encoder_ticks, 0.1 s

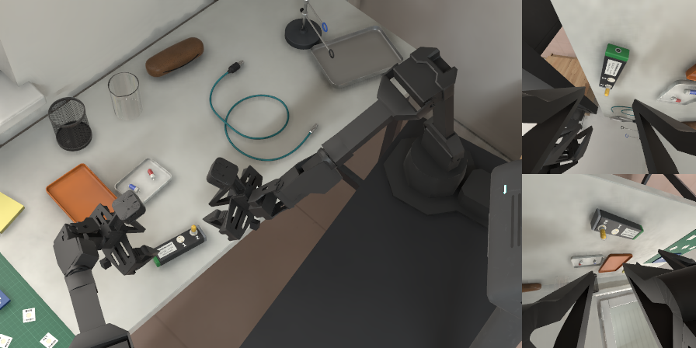R joints 66 16 103 -58 40 88, 366 -56 128, 70 24 -67, -31 95 2, 36. L joints 33 39 70 48 69 -96, 439 54 92, -27 -65 -71, 93 -38 -1, 58. Camera -145 539 1461, 30 -46 -84, -82 -57 2
2799,2229,3225,1391,2503,3048,36,2425,2493,2845,2590,2837,956,58

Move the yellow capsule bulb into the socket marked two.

2807,2209,3232,1403,2516,3039,36,2417,2478,2838,2583,2857,968,58
